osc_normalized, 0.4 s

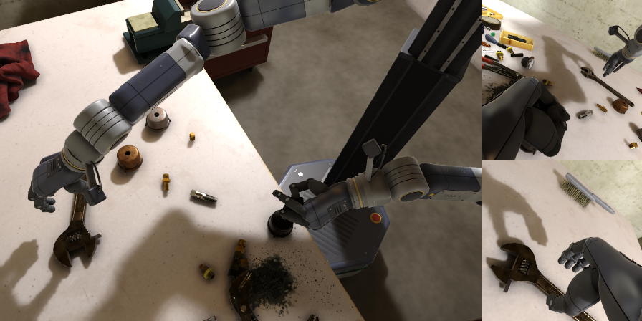R 694 -485 69, 0 0 -100, 73 -68 0, 54, tips 15 12 124, 21 82 126, 4 82 126, -13 82 122, -28 84 109. L 453 -141 104, 0 -87 -50, -100 0 0, 0, tips 21 -44 80, 18 -48 125, 6 -44 75, -10 -40 66, -23 -39 59. Camera 796 -77 773, -47 -22 -86, -54 84 8

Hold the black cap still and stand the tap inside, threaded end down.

[0.001, -0.001, 0.086, 0.000, 0.000, 0.000, -0.13, 0.000, 0.000, 0.000, 0.000, 0.000, 0.000, 0.000, 0.000, 0.000, 0.000, 0.000, 0.000, 0.000, 0.000, 0.000, 0.000, 0.000, 0.000, 0.000, 0.000, 0.000, 1.00, 0.000, 0.000, 0.000, 0.000, 0.000, 0.000, 0.000, 0.000, 0.000, 0.000, 0.000, 0.000, 0.000, 0.000, 0.000]
